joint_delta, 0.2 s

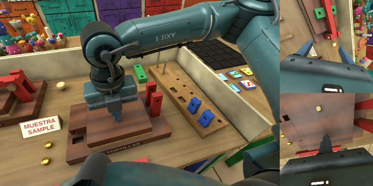R joints 103 21 -92 117 -78 87 95, 330 -20 103, 0 0 -100, 0 -100 0, 0. L joints 134 66 -111 121 -93 84 -66, 454 299 229, 51 9 -86, 77 -50 41, 86. Torso joints 244. Base. Head -16 46. Camera 107 -22 414, 67 -20 -71, -28 -96 0

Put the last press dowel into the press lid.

R505505506496508507492540 L501500500500500500500500 B500500500
